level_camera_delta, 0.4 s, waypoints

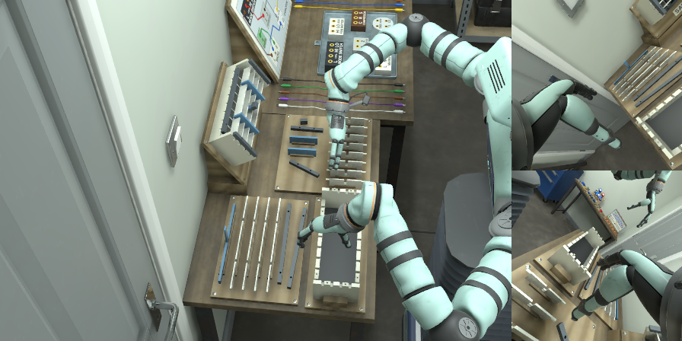R 132 1390 1217, -12 98 -17, -12 -19 -97, 81, tips 13 -10 103, 18 89 104, 3 90 105. L 78 1253 841, 0 100 0, 99 0 -14, 81, tips 13 10 103, 18 -89 104, 3 -90 105. Base. Camera 1523, -5 76 64, 100 6 0

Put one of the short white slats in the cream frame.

R515503499497499489500t500500500i500500500m500500500 L500501500500500500500 B500500500
